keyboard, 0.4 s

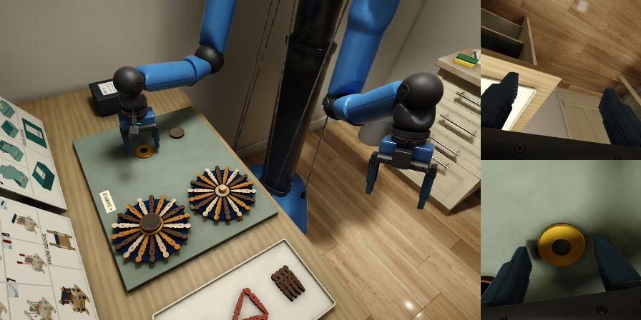R -251 645 667, 0 100 0, -92 0 -39, 72. L 380 492 399, 5 91 -40, 78 -29 -55, 94. Base. Camera 693, 6 72 70, 100 -8 0

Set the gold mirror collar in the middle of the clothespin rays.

R> a1 f3 w1
